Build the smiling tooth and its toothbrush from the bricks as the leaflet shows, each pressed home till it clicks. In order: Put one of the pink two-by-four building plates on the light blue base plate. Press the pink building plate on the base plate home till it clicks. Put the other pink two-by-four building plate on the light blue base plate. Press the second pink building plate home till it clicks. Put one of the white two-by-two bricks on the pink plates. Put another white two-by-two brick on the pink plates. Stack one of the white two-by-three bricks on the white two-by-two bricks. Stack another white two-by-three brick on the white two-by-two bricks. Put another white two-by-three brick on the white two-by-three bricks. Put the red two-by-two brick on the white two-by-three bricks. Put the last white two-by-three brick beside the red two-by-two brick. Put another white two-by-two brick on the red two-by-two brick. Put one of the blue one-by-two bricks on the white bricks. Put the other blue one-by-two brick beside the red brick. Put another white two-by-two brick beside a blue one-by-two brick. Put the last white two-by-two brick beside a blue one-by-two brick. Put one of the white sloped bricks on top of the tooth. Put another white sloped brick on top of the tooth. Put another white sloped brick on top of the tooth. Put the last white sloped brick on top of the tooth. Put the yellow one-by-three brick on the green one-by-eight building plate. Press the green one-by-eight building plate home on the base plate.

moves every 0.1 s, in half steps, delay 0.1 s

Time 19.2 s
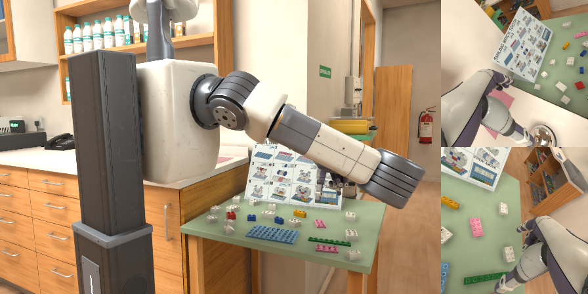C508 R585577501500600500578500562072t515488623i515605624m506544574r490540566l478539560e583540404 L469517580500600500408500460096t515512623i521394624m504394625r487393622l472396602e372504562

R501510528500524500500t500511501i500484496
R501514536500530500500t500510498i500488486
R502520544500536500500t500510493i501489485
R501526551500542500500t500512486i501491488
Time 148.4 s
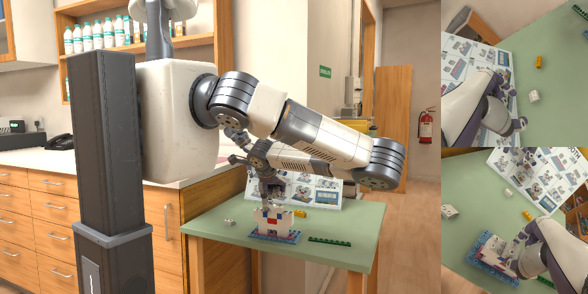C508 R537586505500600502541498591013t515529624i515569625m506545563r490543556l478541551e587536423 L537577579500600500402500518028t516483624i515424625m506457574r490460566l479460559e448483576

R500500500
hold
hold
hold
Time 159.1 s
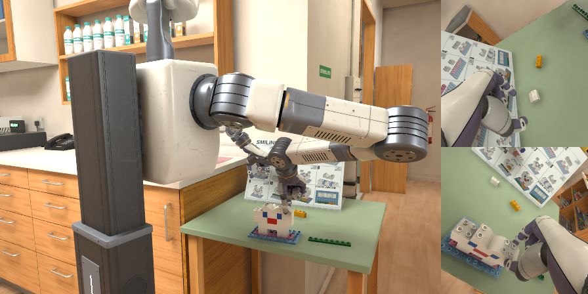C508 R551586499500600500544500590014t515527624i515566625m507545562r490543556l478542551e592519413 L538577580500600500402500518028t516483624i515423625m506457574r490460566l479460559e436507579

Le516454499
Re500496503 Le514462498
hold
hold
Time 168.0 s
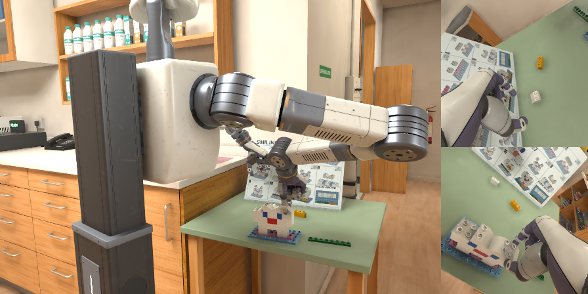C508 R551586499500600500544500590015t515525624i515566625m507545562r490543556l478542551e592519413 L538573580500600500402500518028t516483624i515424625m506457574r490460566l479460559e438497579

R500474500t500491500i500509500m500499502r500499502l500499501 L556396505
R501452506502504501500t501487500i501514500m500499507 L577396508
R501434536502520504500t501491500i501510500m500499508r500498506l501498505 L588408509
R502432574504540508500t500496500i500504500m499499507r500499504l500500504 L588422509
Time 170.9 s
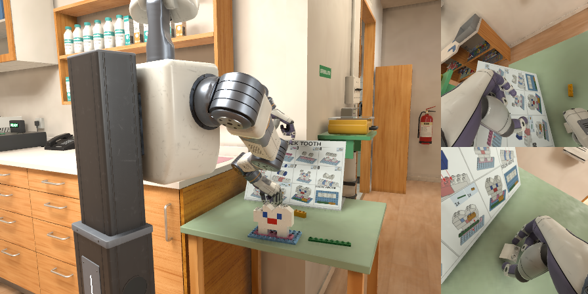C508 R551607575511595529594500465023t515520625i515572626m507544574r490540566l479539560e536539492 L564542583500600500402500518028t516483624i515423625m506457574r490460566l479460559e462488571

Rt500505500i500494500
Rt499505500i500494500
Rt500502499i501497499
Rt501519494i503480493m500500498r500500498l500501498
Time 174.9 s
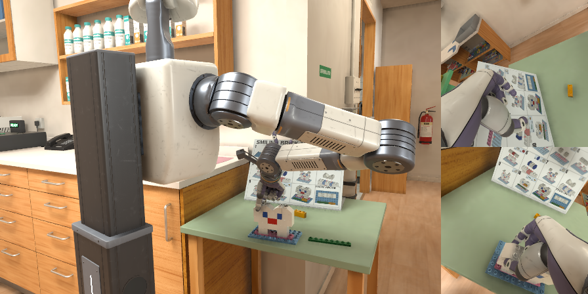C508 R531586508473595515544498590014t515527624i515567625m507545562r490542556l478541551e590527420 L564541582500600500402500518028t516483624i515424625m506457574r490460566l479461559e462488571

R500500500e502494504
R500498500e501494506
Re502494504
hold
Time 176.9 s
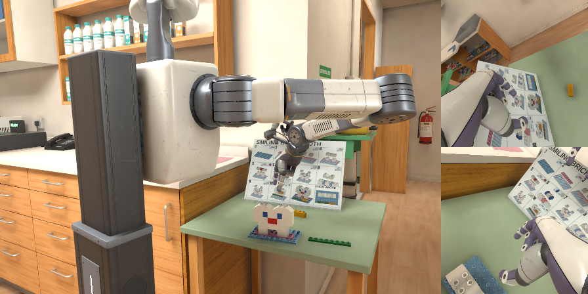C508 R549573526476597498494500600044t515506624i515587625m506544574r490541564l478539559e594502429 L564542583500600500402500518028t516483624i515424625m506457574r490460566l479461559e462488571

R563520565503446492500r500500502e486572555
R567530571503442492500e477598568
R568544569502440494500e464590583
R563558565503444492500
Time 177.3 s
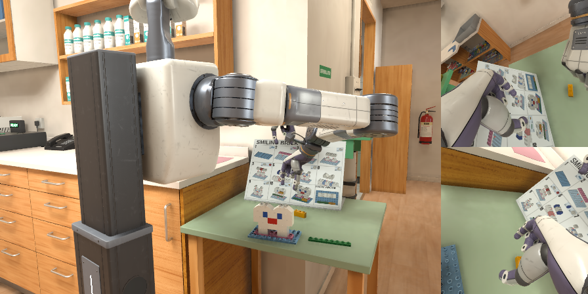C508 R562577539483598492459500591044t515506624i515587625m506544574r490541565l479539560e592511441 L564542583500600500402500518028t516483624i515423625m506457574r490460566l479460559e462487571

R558570559505450494500
R547584548505460494500
R537590533504470495500
R522582517502484497500
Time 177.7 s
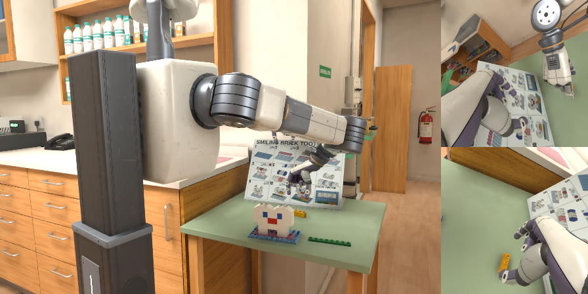C508 R572591550488599490433500574044t515506624i515587625m506544574r490541566l479539560e581524460 L564542583500600500402500518028t516483624i515423625m506457574r490460566l479460559e462487571

R512564507502492497500
R504536501
hold
hold
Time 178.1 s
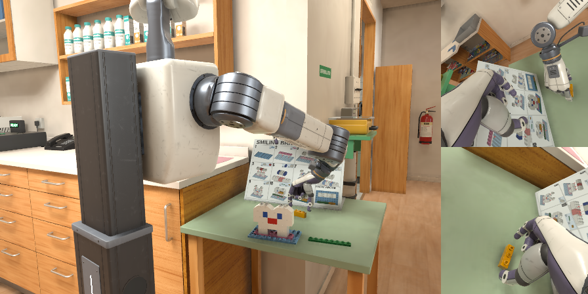C508 R574602551490599490429500570044t515506624i515587625m506544574r490541566l479539560e573530468 L564542583500600500402500518028t516483624i515423625m506457574r490460566l479461559e462487571

hold
hold
R502514501t500505500i500495500
R502528501
R502532501i500495500
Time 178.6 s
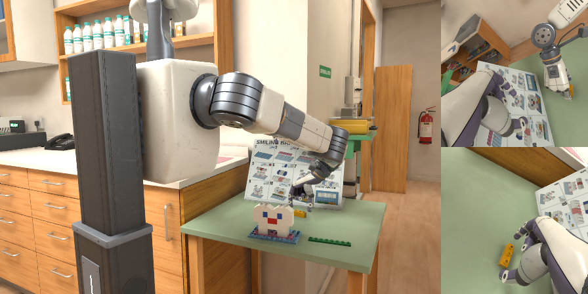C508 R574603551490599490429500570041t515508624i515585625m506544574r490541566l479539560e573531469 L564542583500600500402500518028t516483624i515423625m506457574r490460566l479460559e462487571

R502522501t500504500i500495500
Rt500504500i500495500
Ri500495500
Rt500504500i500495500
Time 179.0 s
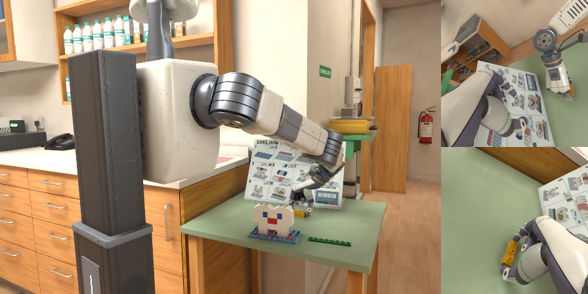C508 R574607552490599490429500570033t515513624i515579625m506544574r490541566l479539560e570533471 L564542583500600500402500518028t516483624i515424625m506457574r490460566l479460559e462487571

Rt500504500i500495500
Rt500504500i500495500
R500498500500502500500t500502500
R501480498500504500500t501510499i501489498m500500498r500500498l500500498
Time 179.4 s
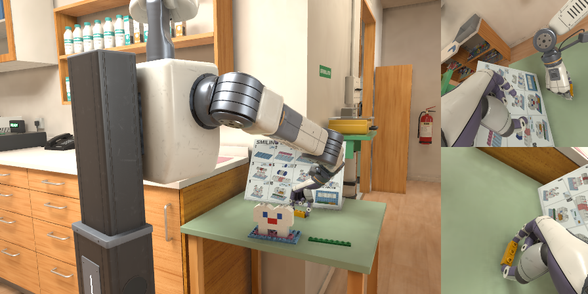C508 R574607552490599490429500570029t515516624i515575626m506544574r490541566l479539560e570533471 L564542583500600500402500518028t516483624i515423625m506457574r490460566l479460559e462487571

R503464492500510500500t501518497i502482496m500500497r500500497e538476466
R508458476500528500500t502521496i503481495m500500497l501500497e564472428
R513468457500548500500t502522495i503480495m500500497r500500497
R517478440500566500500m500500497r500500497l501501497
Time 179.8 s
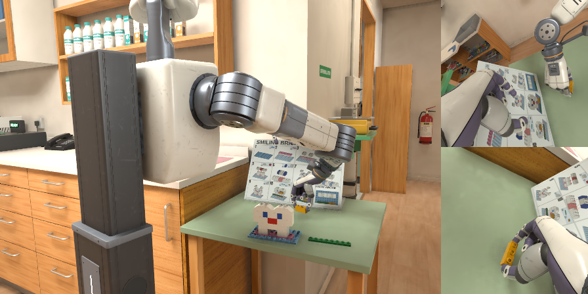C508 R575601549490599491438501579027t515517624i515574625m506544571r490541563l479539558e577529464 L564542583500600500402500518028t516483624i515424625m506457574r490460566l479461559e462487571

R518482433500576500500m500500497
R515486436500576503500t501521496m500500497r500500497l500500498
R512488441500572503500m500500497l500500498e536444417
R508492446500566503500e523460430
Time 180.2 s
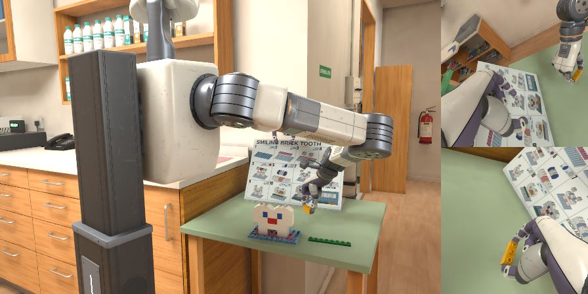C508 R579598537487599497481500598027t515517624i516574625m506544567r490541560l479540555e589523441 L564542583500600500402500518028t516483624i515424625m506457574r490460566l479461559e462488571

R508494446500564503500t502521496m500500497r500501497l500501498e511496426
R510498447500564503500e499538419
R516496442500570500500e490550420
R519496434498578499500m500501498r500501499l500501498
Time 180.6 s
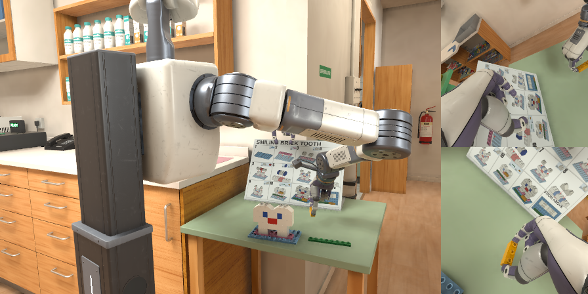C508 R580597527486599503523500597027t515517624i516574625m506544564r490541557l478541553e592521426 L564542583500600500402500518028t516483624i515423625m506457574r490460566l479460559e462488571

R521494433501584498500
R519498432501586498500
R519500432500586500500
R520502430498588499500
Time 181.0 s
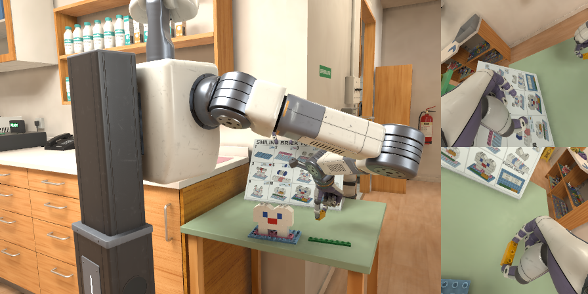C508 R584596514490599510570500571028t515517624i516574625m506545563r490542556l478542551e590528413 L564542583500600500402500518028t516483624i515424625m506457574r490460566l479461559e462488571

R520502430498588499500e492518491 L500500500
R517504430498588499500e493518500
R517506430499586502500e494518505
R515510431499586502500e493522510
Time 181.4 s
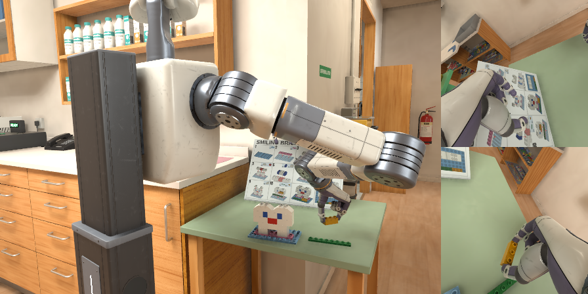C508 R588596501497599514598500521028t515517624i516574625m506545562r490542556l478542551e588532409 L564542583500600500402500518028t516483624i515423625m506457574r490460566l479461559e462487571

R515512434497582500500e495516514
R513516442497572500500t503521496i501480495r499501499e495516514
R510524457497554500500e493518512
R506536475497532500500e493520510
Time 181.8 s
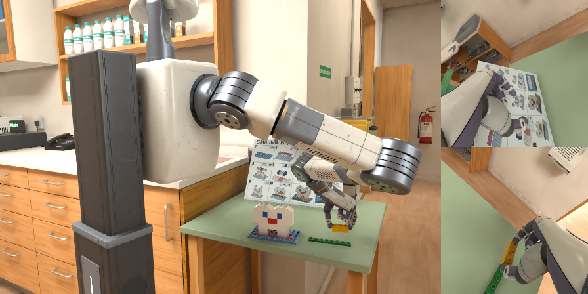C508 R591598489504599514596500471028t516517624i515573625m506545562r490543556l478542551e586535410 L564542583500600500402500518028t516483624i515423625m506457574r490460566l479460559e462487571

R502534491
R501522498
R500506500500500500500
hold
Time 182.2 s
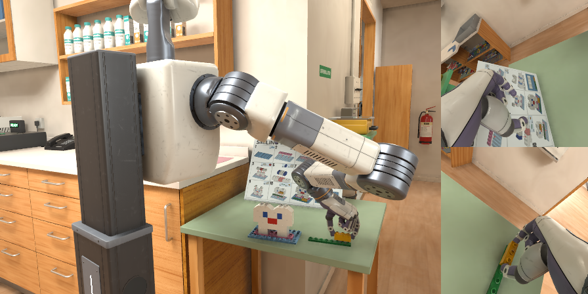C508 R592603487505599513593500462028t517517624i514573625m506545562r490543555l478542551e585538412 L564542583500600500402500518028t516483624i515423625m506457574r490460566l479460559e462488571

hold
R500502500500494500500
R501504498500490500500t500522496
R501506498
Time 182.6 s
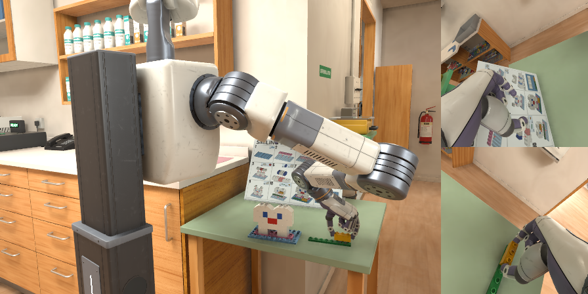C508 R592603487505599513593500464028t517517624i514573625m506545562r490543555l478542551e585538411 L564542583500600500402500518028t516483624i515424625m506457574r490460566l479461559e462488571

R501506498
R500506500
R500508500
hold
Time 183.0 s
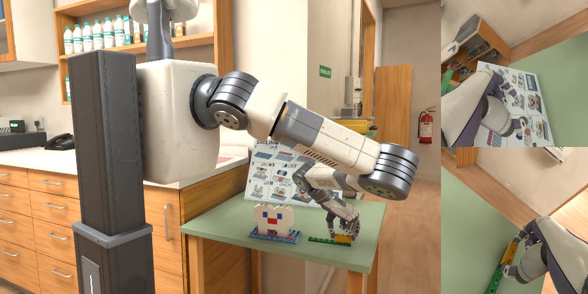C508 R592604486505599513594500466028t515517624i514573625m506545562r490543555l478542551e585538410 L564542583500600500402500518028t516483624i515423625m506457574r490460566l479460559e462488571

hold
hold
R500502500
R500498500
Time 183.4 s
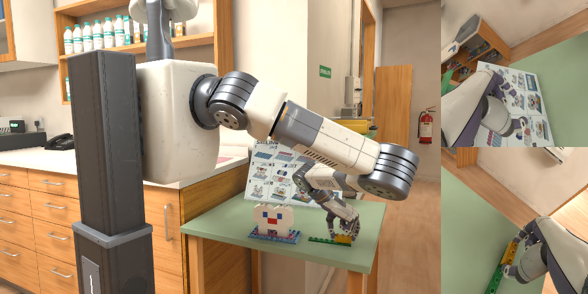C508 R592604486505599513594500466027t515517624i514573625m506545562r490543555l478542551e585538410 L564542583500600500402500518028t516483624i515423625m506457574r490460566l479460559e462488571

R500494500
R500490500t500521496
R500490500
hold
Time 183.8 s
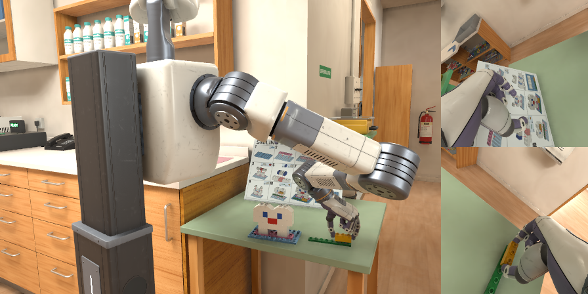C508 R592603486505599513594500466028t515517624i514573625m506545562r490543555l478542551e585538410 L564542583500600500402500518028t516483624i515424625m506457574r490460566l479460559e462488571

hold
hold
R502504501501504498500
R500506503501506498500
R500508503500506500500
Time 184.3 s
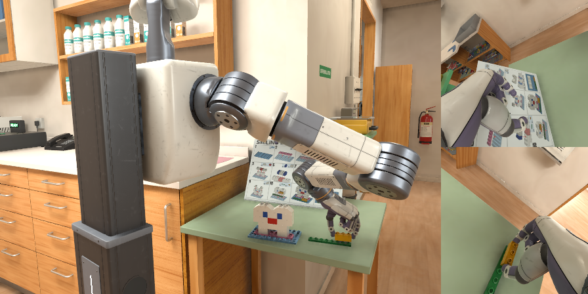C508 R592603486505599513594500466028t514517624i514573625m506545562r490543555l478542551e585537410 L564542583500600500402500518028t516483624i515423625m506457574r490460566l479461559e462488571

R502506501
R501508498
R500508500
hold
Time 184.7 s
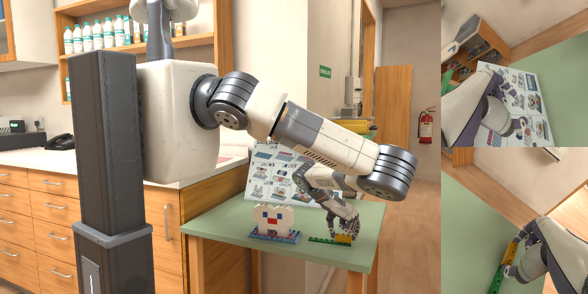C508 R592604487506599513593500463028t514517624i514573625m506545562r490543555l478542551e585538411 L564542583500600500402500518028t516483624i515423625m506457574r490460566l479460559e462488571

R500504500
hold
hold
R500510500
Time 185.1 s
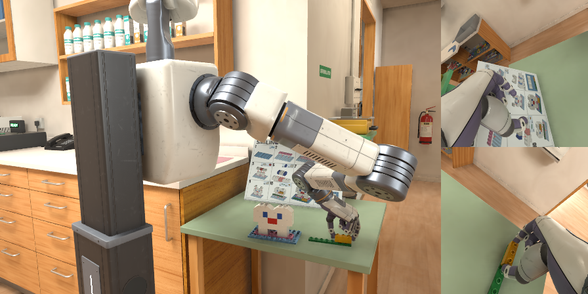C508 R592605487506599513593500463028t514517624i514573625m506545562r490543555l478542551e585539411 L564542583500600500402500518028t516483624i515423625m506457574r490460566l479460559e462488571

R500514500
R500516500500500500500
R500514500
R500512500
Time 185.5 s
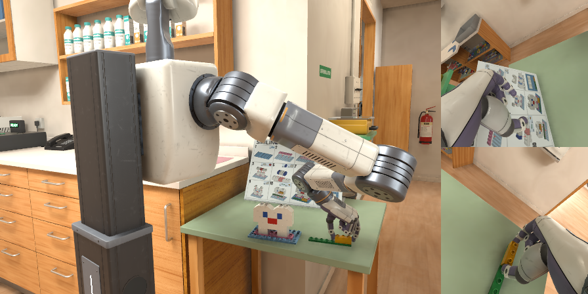C508 R592605487506599513593499463028t514517624i514573625m506545562r490543555l478542551e585539411 L564542583500600500402500518028t516483624i515424625m506457574r490460566l479461559e462488571

hold
R500506500
R498502499
hold
R500502500
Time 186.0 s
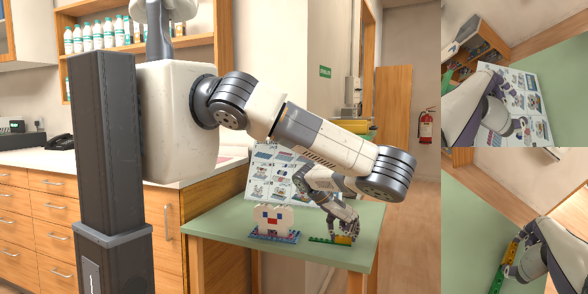C508 R592605487506599514593500463028t514517624i514573625m506545562r490543555l478542551e585539411 L564542583500600500402500518028t516483624i515423625m506457574r490460566l479460559e462488571

hold
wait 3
R500496500
R500476500
R500452500e511476496
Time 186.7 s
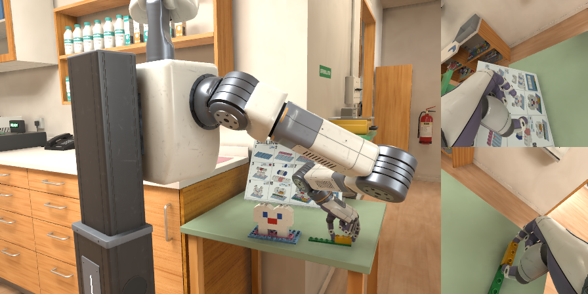C508 R592605487506599513593500463028t514517624i514573625m506545562r490543555l478542551e585539411 L564542583500600500402500518028t516483624i515424625m506457574r490460566l479460559e462488571

R496420502500494500500
R491398506500486500500
R480376513500468500500
R473370519500450500500e519440482
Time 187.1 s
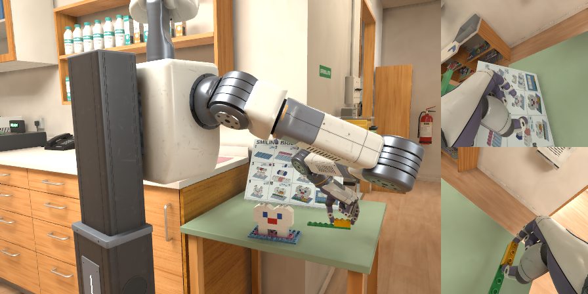C508 R591589487505599514595500469028t514517624i514573625m506545562r490543555l478542551e587534410 L564542583500600500402500518028t516483624i515424625m506457574r490460566l479460559e462487571

R461378525500432500500e518436473
R453396529500420500500
R449418531500416500500
R449434534499414502500
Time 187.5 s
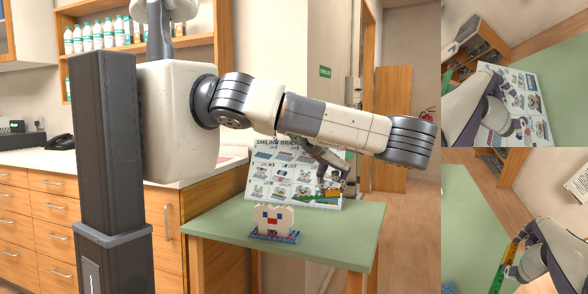C508 R583567492499599514599499514028t514517624i514573625m506545562r490543555l478542551e590522405 L564542583500600500402500518028t516483624i515423625m506457574r490460566l479460559e462488571

R451450535499414502500
R451462535500412500500
R449474534502412501500
R448482536502412501500e500480493
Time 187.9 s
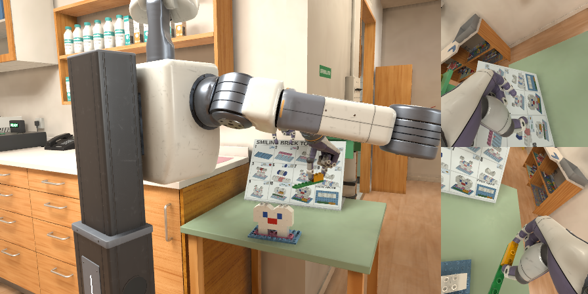C508 R573557499492599510576500565028t514517624i514573625m506545562r490543555l478542551e591517400 L564542583500600500402500518028t516483624i515423625m506457574r490460566l479461559e462488571

R448490536500414503500
R449496537502414501500
R449504537500414503500
R449510537502414501500
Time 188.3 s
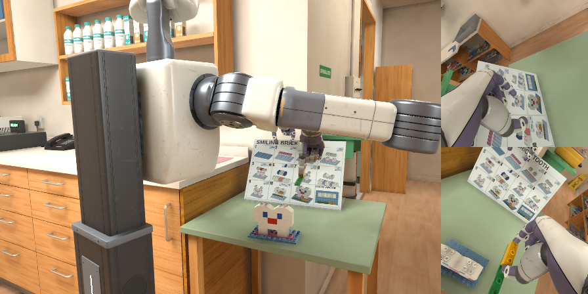C508 R563555505487599504528500596028t514517624i514573625m506545562r490543555l478542551e591514400 L564542583500600500402500518028t516483624i515423625m506457574r490460566l479460559e462487571

R448520536500414500500
R448528536500412500500
R446538535500412500500
R445548536500412500500
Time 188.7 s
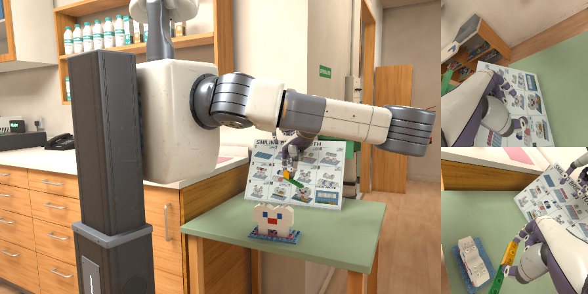C508 R553559511486599496472500596028t514517624i514573625m506545562r490543555l478542551e592517411 L564542583500600500402500518028t516483624i515423625m506457574r490460566l479460559e462487571

R445564536502414501500
R448580536502416501500e481548601
R451606531500422500500e473552595
R458622526501434498500e465556586
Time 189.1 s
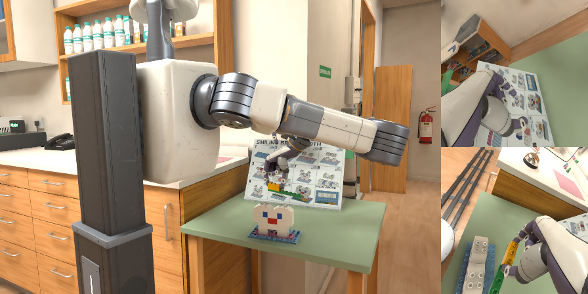C508 R543572518490599489425500566028t514517624i514573625m506545562r490543555l478542551e591525429 L564542583500600500402500518028t516483624i515423625m506457574r490460566l479460559e462487571

R472622517501454498500e465556559
R484610508500474500500e471548535
R496584502500488500500
R497562500
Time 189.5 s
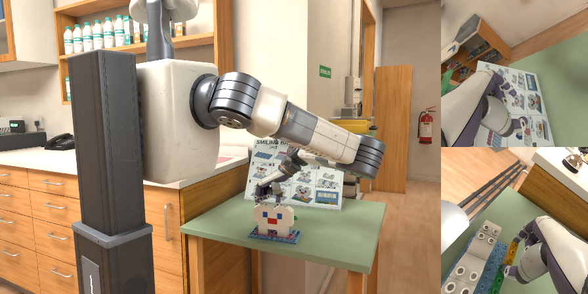C508 R538595521493599486410500543028t514517624i514573625m506545562r490543555l478542551e584535442 L564542583500600500402500518028t516483624i515423625m506457574r490460566l479461559e462488571

R500532503
R500512500
hold
hold
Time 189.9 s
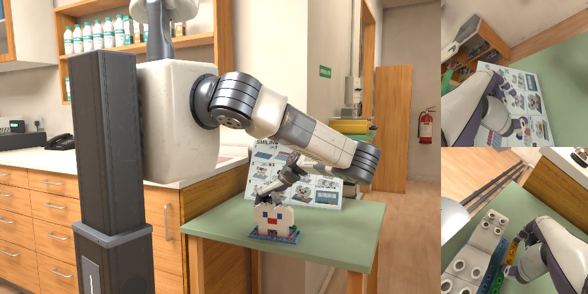C508 R538601521494599486409500541028t514517624i514573625m506545562r490543555l478542551e582539443 L564542583500600500402500518028t516483624i515423625m506457574r490460566l479460559e462487571

hold
R499504502501498498500
R496506502501496498500
R496508502
R497506500
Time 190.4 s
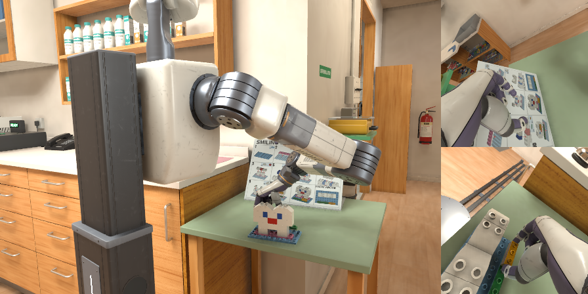C508 R537601521495599487409500540028t514517624i514573625m506545562r490543555l478542551e582539443 L564542583500600500402500518028t516483624i515423625m506457574r490460566l479460559e462488571

R500506500
R500504500
R500506500
R500506500
